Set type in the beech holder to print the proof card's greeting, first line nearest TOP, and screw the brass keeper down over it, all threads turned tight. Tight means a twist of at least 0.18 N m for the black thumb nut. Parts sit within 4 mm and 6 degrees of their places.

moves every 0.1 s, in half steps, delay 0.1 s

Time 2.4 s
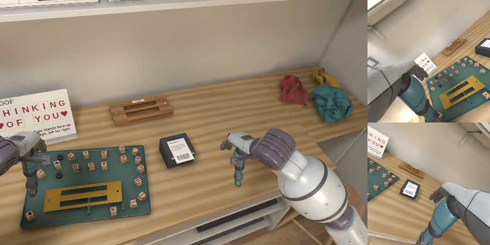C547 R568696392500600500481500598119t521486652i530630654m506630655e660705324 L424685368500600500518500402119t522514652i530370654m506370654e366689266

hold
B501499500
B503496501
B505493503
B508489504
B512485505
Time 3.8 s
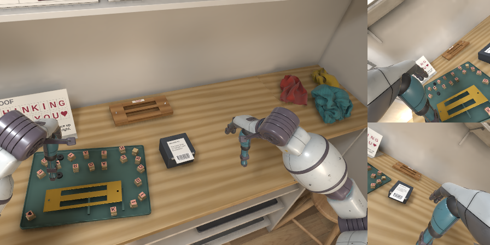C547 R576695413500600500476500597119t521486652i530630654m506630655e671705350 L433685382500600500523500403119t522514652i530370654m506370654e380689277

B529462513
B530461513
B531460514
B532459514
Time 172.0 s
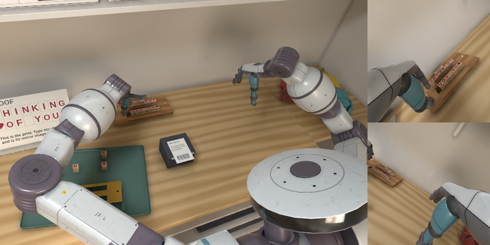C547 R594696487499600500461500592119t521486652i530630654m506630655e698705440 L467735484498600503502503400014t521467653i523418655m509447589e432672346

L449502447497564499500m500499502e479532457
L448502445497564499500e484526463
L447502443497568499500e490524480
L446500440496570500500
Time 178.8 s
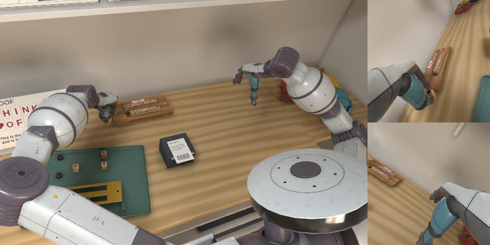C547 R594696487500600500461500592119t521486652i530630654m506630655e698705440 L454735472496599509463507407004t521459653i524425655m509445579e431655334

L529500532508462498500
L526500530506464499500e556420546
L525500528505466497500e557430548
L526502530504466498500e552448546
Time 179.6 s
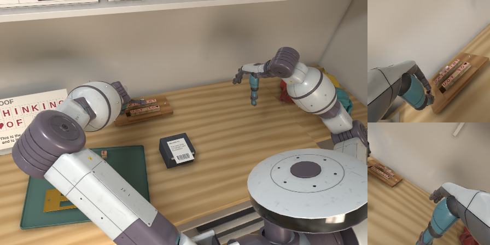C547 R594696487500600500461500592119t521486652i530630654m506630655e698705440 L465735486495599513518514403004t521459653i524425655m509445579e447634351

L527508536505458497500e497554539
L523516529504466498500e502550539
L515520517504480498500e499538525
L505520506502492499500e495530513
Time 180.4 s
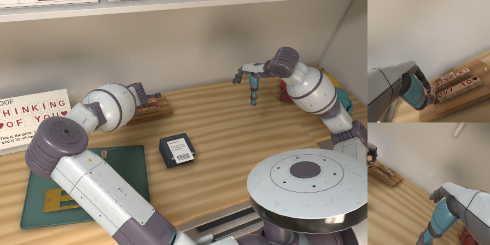C547 R594696487500600500461500592119t521486652i530630654m506630655e698705440 L471739493493599515546516413004t521459653i524425655m509445579e446648360

hold
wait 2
L501510497
L501520497e490522498
L501526497t503484495e488536504
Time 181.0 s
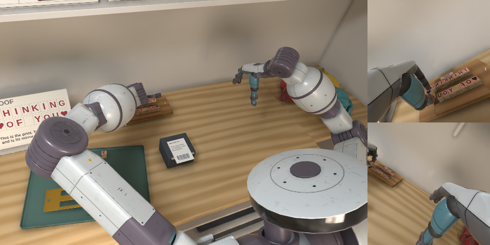C547 R594696487500600500461500592119t521486652i530630654m506630655e698705440 L471740493493599515546516413004t521459653i524425655m509445579e446649360

L500524500e490532503
L501518502e488532499
L501510502e490526498
L501508497e488526495
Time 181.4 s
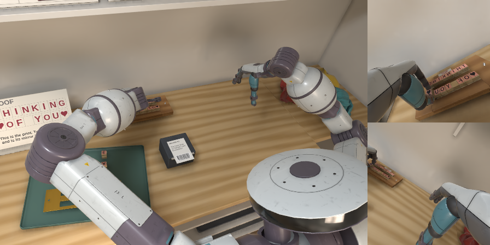C547 R594696487500600500461500592119t521486652i530630654m506630655e698705440 L471744493493599515546516412004t522459653i524425655m509445579e444656360

L502504495e490520494
L502502495e492512493
L502502495
L501504497
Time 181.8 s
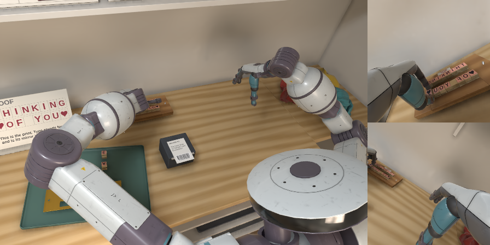C547 R594696487500600500461500592119t521486652i530630654m506630655e698705440 L471746492493599515546516412003t522459653i524425655m509445579e442660359

L500508500497500499500
L498510505489500496500
L497510508483500493500
L497508508483500493500
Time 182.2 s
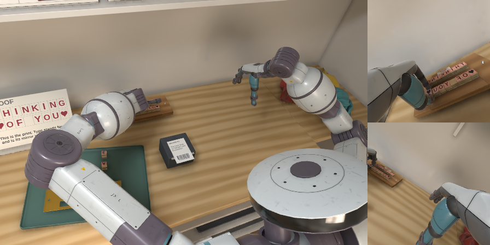C547 R594696487500600500461500592119t521486652i530630654m506630655e698705440 L471746492494599513546514412003t522458653i524425655m509445579e442660360

L498504505488500495500
hold
hold
L500502500500500500500
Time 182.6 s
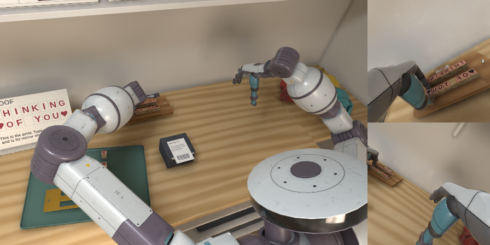C547 R594696487500600500461500592119t521486652i530630654m506630655e698705440 L471747493498600504546504411003t522458653i524425655m509445579e444660363

hold
hold
Lt501493498i501508498
Lt501500500i500501500
L501502497t500501500i500499500
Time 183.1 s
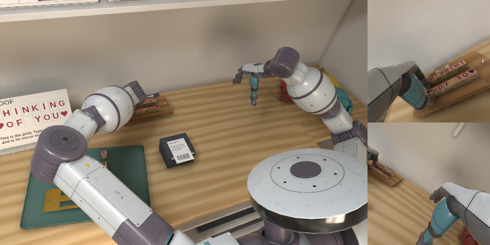C547 R594696487500600500461500592119t521486652i530630654m506630655e698705440 L471747493498600504546504411004t522459653i524424655m509445579e444660363

Lt500501500
Lt500502500i500500499
L500498500i500500499
L500490500t500504500i500498499
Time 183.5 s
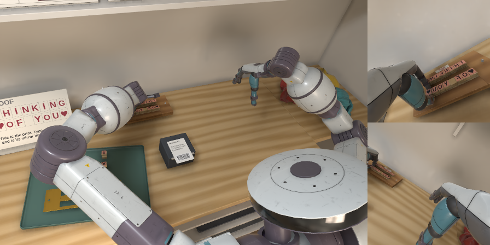C547 R594696487500600500461500592119t521486652i530630654m506630655e698705440 L471747493498600504546504411006t522459652i524422655m509445579e444660363

L499478498t500504500e503482496
L498456492t500502500m500500501
L496440482i500499501m500501506
L489448456497504499500t500501501m500500507
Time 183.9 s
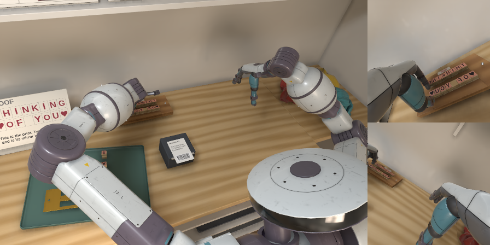C547 R594696487500600500461500592119t521486652i530630654m506630655e698705440 L471741492498600504546504411010t522463652i524420654m509445580e444657362

L481466429497506499500t500504501i499496501m500500507e455506426
L471484401497508499500t500508501i499493500m499499505e441522404
L465496384497510499500t500510500i499490500m499499504e440518383
L465500375497512499500t500512500i499490500m500500503e442526375
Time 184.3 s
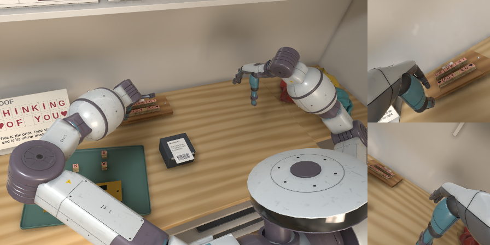C547 R594696487499600500461500592119t521486652i530630654m506630655e698705440 L467735475498600503542503409018t522469653i523415655m509445588e436657347

L467502369497510499500t500512500i499489500m500500502e443544363
L464502368497510499500t500512500i499489500m500500502
L462504369496512497500t500511500i499489500m500501503
L465502370496512497500t500511500i500489500e473550355
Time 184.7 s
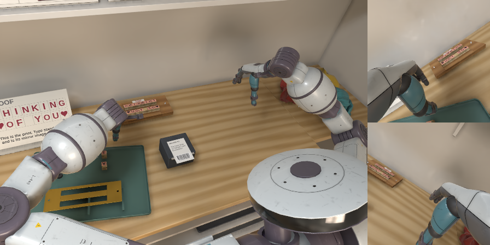C547 R594696487499600500461500592119t521486652i530630654m506630655e698705440 L460735449498600503535503406040t521483653i522401655m508445591e425664320

L465500370496510497500t500511500i500489500e483556357
L464502368496510500500t500511500i500489500e493554354
L462500369496512500500t500509500i500492500e505546357
L464502368496512497500
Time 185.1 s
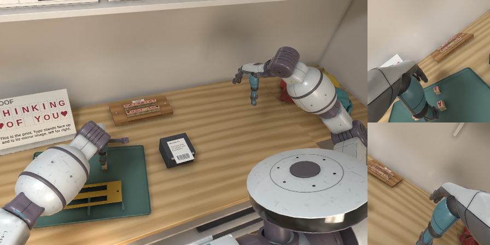C547 R594696487499600500461500592119t521486652i530630654m506630655e698705440 L452735422498600502527502404060t521496654i521387655m509446593e421675290

L466502372496510497500
L466504381496510497500
L470506394497510499500
L477518422
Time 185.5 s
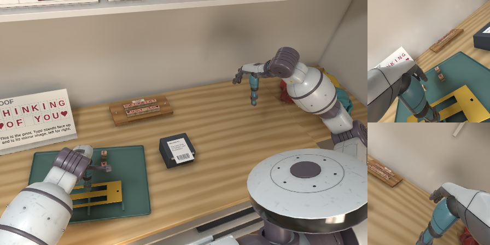C547 R594696487499600500461500592119t521486652i530630654m506630655e698705440 L445735397499600501520501402065t521501654i521384655m509446593e426686260

L486528449497504499500
L492530475
L496524491
L499514498497500499500
